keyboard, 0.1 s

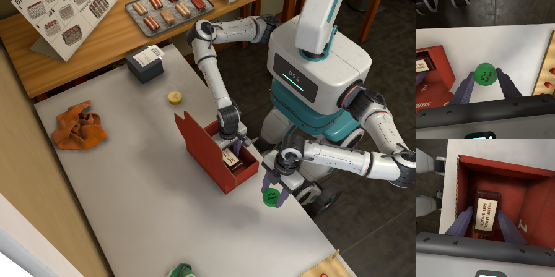R 27 1367 807, 0 100 0, -79 0 -61, 67. L 163 1262 598, -14 99 -10, 60 0 -80, 57. Base. Camera 1388, -3 84 55, 100 3 0

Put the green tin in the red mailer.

R> r15 L> x8
